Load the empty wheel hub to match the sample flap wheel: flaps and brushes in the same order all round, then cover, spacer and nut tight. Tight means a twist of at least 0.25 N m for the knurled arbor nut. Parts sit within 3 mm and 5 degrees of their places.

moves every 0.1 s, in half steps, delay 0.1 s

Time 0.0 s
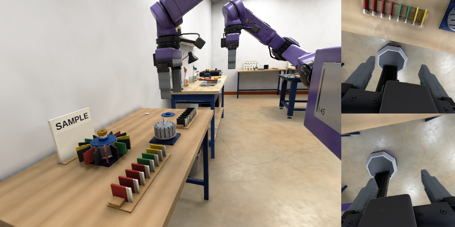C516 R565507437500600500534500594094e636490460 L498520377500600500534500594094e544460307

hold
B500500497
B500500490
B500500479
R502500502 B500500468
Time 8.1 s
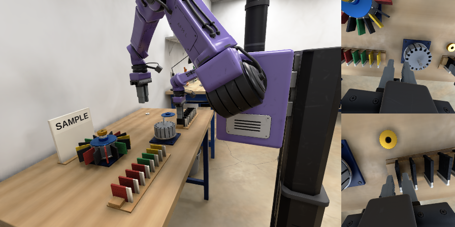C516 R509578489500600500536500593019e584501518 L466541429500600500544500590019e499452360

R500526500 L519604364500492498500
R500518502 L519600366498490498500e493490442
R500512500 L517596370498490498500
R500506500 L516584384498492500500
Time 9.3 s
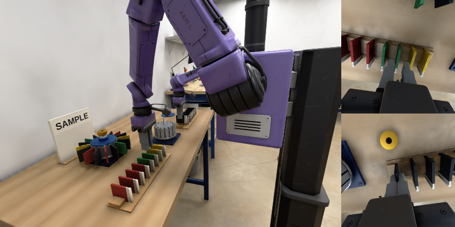C516 R507574488500600500538500593005e583499517 L471571391500600500536500593019e497450346

R420432452500522500500e417458473
R403436442500528500500e399458462
R396444436500530500500
R396458434500532500500 L500500498
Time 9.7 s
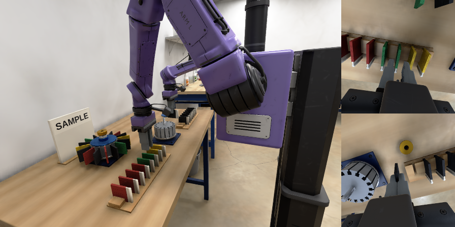C516 R491563478501600500552500586005e566491511 L471571391500600500536500593019e497450346

R398472436500530502500
R409492443500528502500e413492445
R424508454500522502500
R447518468498516502500
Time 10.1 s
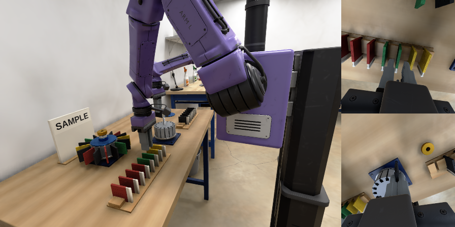C516 R475560468501600500565499576005e550488501 L471571391500600500536500593019e497450346

R466518483500510502500
R485512493
R496506498500502502500
hold
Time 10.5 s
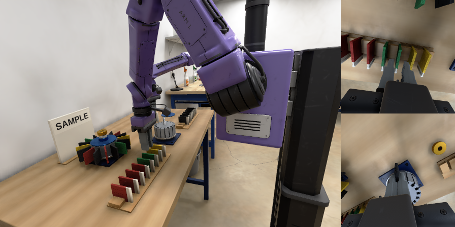C516 R470562466500600500569500573005e545489498 L471571391500600500536500593019e496450346

hold
hold
R500504502 L500504500
R500508502 L500508502
R500512502 L498514502
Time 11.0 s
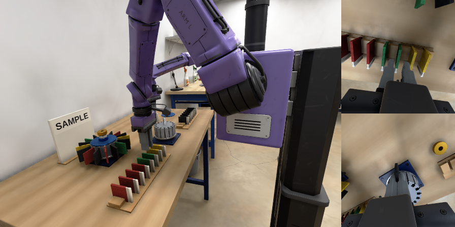C516 R470563466500600500569500573005e546490498 L471572391500600500536500593019e496450347

R500514500 L498518502
R500514500 L498522500
R500514500 L500524500500498500500
R500514500 L502526500
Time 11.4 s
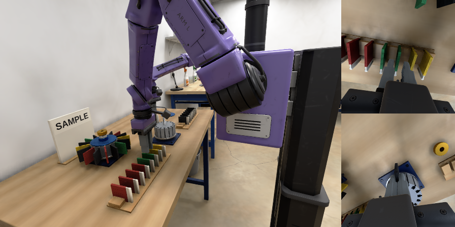C516 R470565466500600500569500573005e545490498 L471575391500600500536500593019e494451350

R500516500 L500526500
R500522500 L500524500
R500528500e494520502 L500520500
R500532500 L500518500
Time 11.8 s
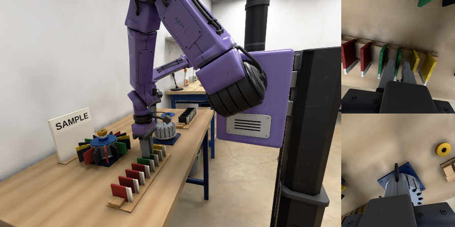C516 R470569466500600500569500573005e545492498 L471580391500600500535500594019e492453353

R500534500 L500514500
R500530500 L500510500
R502528498 L500506498
R502520498 L500504498
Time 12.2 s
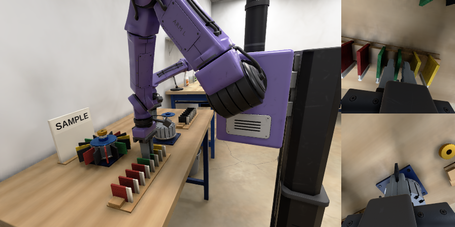C516 R470574466500600500569500573005e544495499 L471582391500600500535500594019e492454355

R500514500 L500504500
hold
R500502500500500500514 L500500500500500502481
L500500500
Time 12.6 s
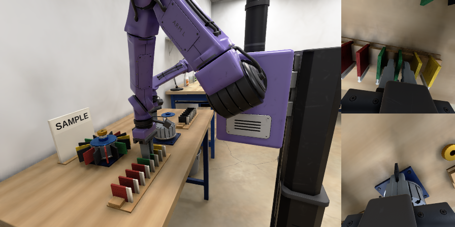C516 R470577466500600500569500573005e543496499 L471583391500600500535500594019e491455355

hold
hold
R500496500 L500496500
R500478500 L500470500
